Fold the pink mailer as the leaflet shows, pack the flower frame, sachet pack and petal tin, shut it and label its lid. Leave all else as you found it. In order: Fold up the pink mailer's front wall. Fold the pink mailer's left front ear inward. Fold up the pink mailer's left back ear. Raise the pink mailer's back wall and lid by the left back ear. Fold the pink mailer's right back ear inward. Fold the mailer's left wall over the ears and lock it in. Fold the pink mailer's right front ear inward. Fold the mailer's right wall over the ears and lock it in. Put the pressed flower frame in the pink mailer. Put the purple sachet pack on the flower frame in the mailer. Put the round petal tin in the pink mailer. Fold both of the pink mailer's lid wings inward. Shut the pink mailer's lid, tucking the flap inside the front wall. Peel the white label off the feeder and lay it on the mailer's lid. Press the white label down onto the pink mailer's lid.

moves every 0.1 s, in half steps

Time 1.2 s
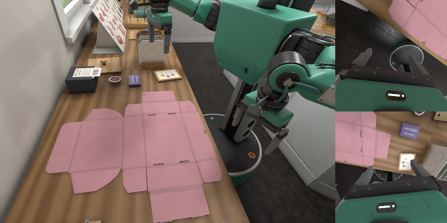C542 R497573432500600500449500586110e476530523 L568599339500600500449500586110e655558308

R501498502 L501498502
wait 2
L500498504 B500501499
L501498506 B499503498
L501498506 B499503498
L500498504500498500500 B499503498
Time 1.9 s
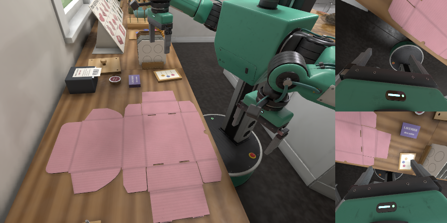C542 R497573432500600500450500586110e477530523 L568599339500600500449500586110e655558308

L499498507 B499504498
L497498508 B499505497
L499498507 B499506497
L499498507500498500500 B499506496
L500498509 B499507496
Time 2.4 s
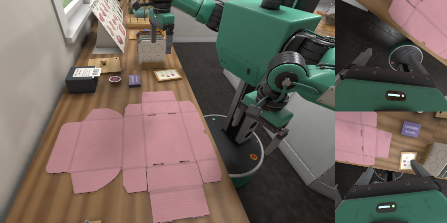C542 R499573432500600500451500587110e479530522 L568599339500600500449500586110e653558305

L499498512500498500500 B498508496
L498498510 B498508495
L498498510498498501500 B498508495
L497498513498498501500 B498509495
L497498513500498500500 B498510494
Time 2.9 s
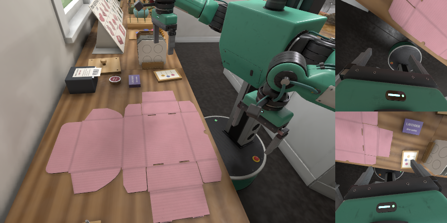C542 R502573430500600500452500588110e483530521 L568599339500600500449500586110e652558301

L497498513500496500500 B498510493
L498498514 B497511493
L497498515500498500500 B497512493
L498498514500498500500 B497512493
L497498515500496500500 B497512493
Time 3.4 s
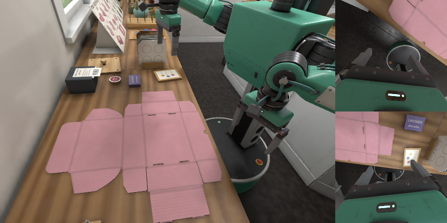C542 R505573429500600500455500589110e489530520 L568599339500600500449500586110e649557295

L497498515 B497513493
L497498515500496500500 B497514492
L497498515 B497514491
L498498517500496500500 B497514491
L496498518 B497514492
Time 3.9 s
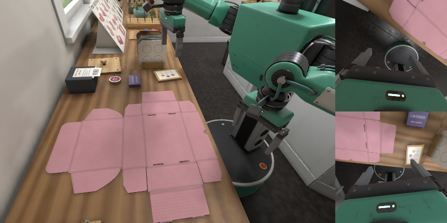C542 R509573427500600500458500591110e496530519 L568599339500600500449500586110e645557288

L496498518500496500500 B497515491
L496498518 B497515491
L496498518501496502500 B497515491
L496498518501496502500 B496516491
L497498520500496500500 B496516490
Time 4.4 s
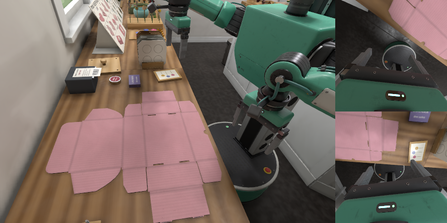C542 R513573424500600500461500592110e504530516 L568599339500600500449500586110e640556281

L497498520500496500500 B496516490
L494498519500496500500 B497517490
L494500519500496500500 B497517490
L496500518500496500500 B496517490
L497498520500496500500 B496517490
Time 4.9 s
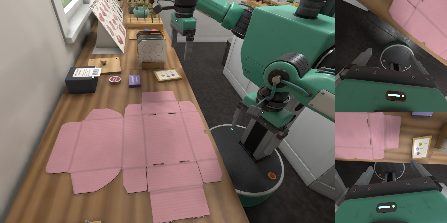C542 R518573421500600500464500593110e512530514 L568599339500600500449500586110e634556274

L497496520500496500500e481490503 B496517490
L496498518500496500500 B496516490
L497498520500496500500 B496517490
L497498520500496500500 B497517490
L496498518500496500500 B497517489
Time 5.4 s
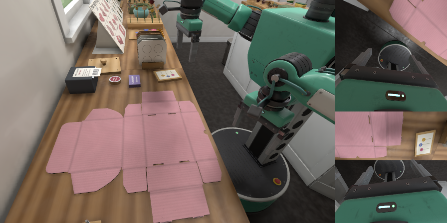C542 R523573418500600500468500595110e520530511 L569599339500600500448500586110e628554268

L495498521500496500500 B496517489
L495498521500496500500 B496517490
R504498503 L497498520501496502500 B496517490
L496498518501496502500 B496517490
L496498518500496500500 B496516490
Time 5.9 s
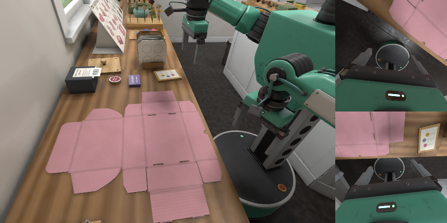C542 R528573415500600500472500596110e528530508 L569599339500600500448499586110e621553263

L496498518 B497516491
L497498520498496501500 B497516491
L496498518 B496516490
L498498517500496500500 B496515490
L498498517500496500500 B497515491
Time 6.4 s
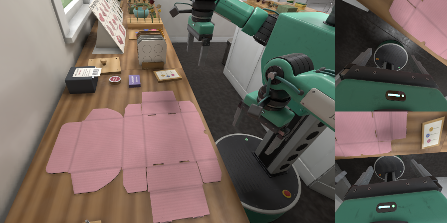C542 R532573412500600500475500597110e536530504 L569599339500600500448500586110e614553259

L496498518500496500500 B497515492
L495500516500496500500 B497515492
L498500514 B497514491
L498498514500498500500 B497513491
L497498515500496500500 B497513492
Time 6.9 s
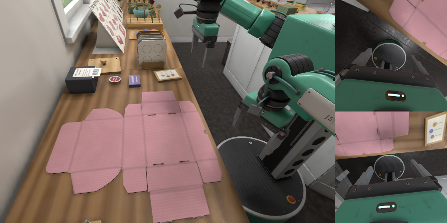C542 R535573409500600500479500598110e543530501 L568599339500600500449500586110e608552255

L497498515 B497513493
L498498514500498500500 B497513493
L498498514500496500500 B497512493
L497498513 B497511493
L499498512501498502500 B498511493
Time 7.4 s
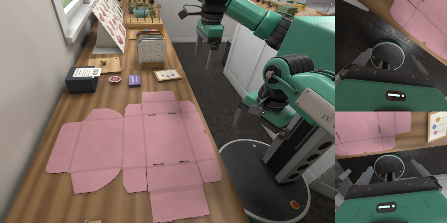C542 R538573406500600500481500598110e548530498 L569599339500600500448500586110e603552253

L499498512501498502500 B498510493
L498500510500498500500 B498510494
L499500512500498500500 B498509495
L498498510500498500500 B498509495
L498498510500498500500 B498508495
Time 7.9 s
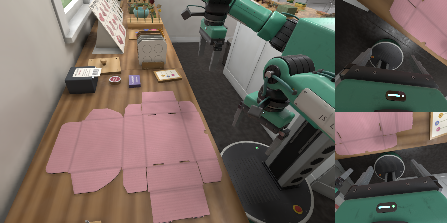C542 R540573404500600500483500599110e553530496 L569599339500600500449500586110e599551251

L500498509500498500500e494490505 B498507496
L499498507500498500500e496490505 B498506496
L499498507e494498505 B499506496
L501498506e491504509 B499506497
L500498504500498500500 B499505497
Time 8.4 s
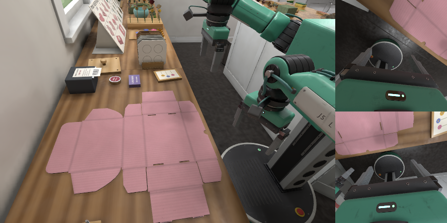C542 R542573403500600500485500599110e556530494 L569599339500600500449500586110e597550251

L500500504 B499504497
L501498506 B499503498
B499503499
L502498504
B500501499
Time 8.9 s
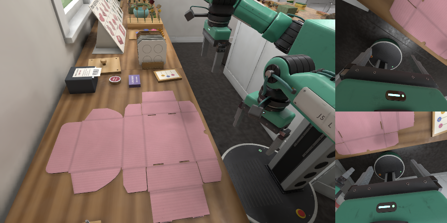C542 R543573402500600500485500599110e557530493 L569599339500600500449500586110e596550250

hold
hold
hold
R461506491500500504500 L500504509496524502460
R420514480499500507500 L498510517493548504460
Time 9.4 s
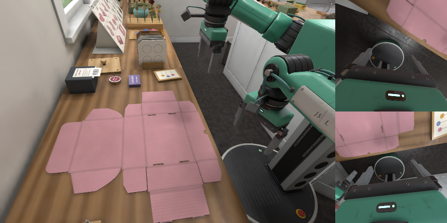C542 R537574400498600500486500599110e556530492 L569600340499600498460501592098e594550251

R405520477497500508500 L494514519491556505460
R405520477498500510500e480514465 L497512520491558505460
R407516476498500510500e482506460 L498512519491556505460
R412514478498500510500 L498512519491556505460
R446510487 L498512519491556505472
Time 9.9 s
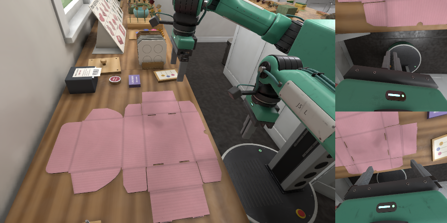C542 R512579395491600499486500599110e551534483 L567604345492599492513509599000e587552258

L497512520491556505500
R500498500 L499512521491556505500e482502518
L499512521491556505500e484498517
L497512520493556504500
L496512518493556504500
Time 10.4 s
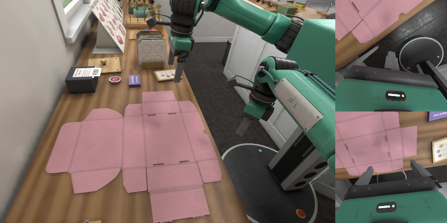C542 R511579394490599499485500599110e550534482 L566607350484598491557517581000e583552263

L496512518491556505500
L498512519491556505500
L499512521491556505500
L497512520491556505500
L497512520491558505500e494500505
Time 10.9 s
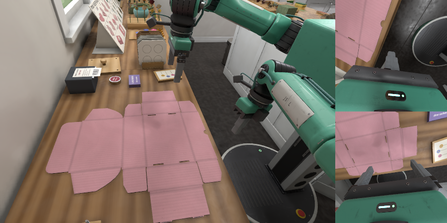C542 R511579394490599499485500599110e550534482 L565611356475597494591526533000e580553267

L498512517493554504500e497498504
R503498501 L501506511495532503500
hold
hold
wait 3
R504496500 L502496499
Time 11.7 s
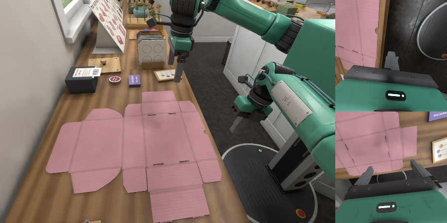C542 R511579395490599499485500599110e550534482 L564613358473596496595528514000e579553268

hold
hold
hold
hold
R505500497497500499500
R511502490493504495500
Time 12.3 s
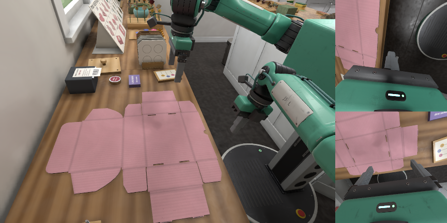C542 R511579394490600498486501599110e551534482 L564612357473596496595528514000e579553268

R518504482487506489500
R524504476481508485500
R528504472477512481500
R534500465473514473500
R540498459469518466500
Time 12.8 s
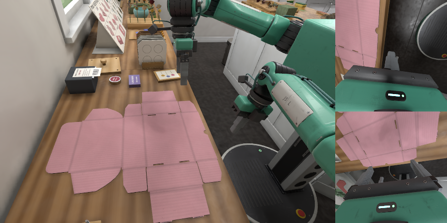C542 R519580386508597476499524597110e549540484 L564612357473596496595528514000e579553268

R542490456465522462500
R542478454462524457500
R540466455461526450500
R537452458459530442500
R531438464458532436500
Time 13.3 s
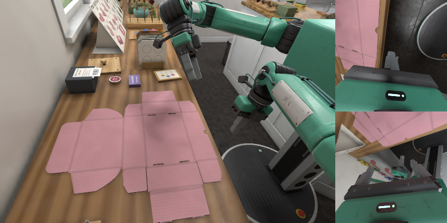C542 R529571374537570439540548578110e549554488 L564612357473596496595528514000e579553268

R519424472457534430500
R503410480457536421500
R488400490460536413500
R474394498463534406500
R459392503468532397500e510542515
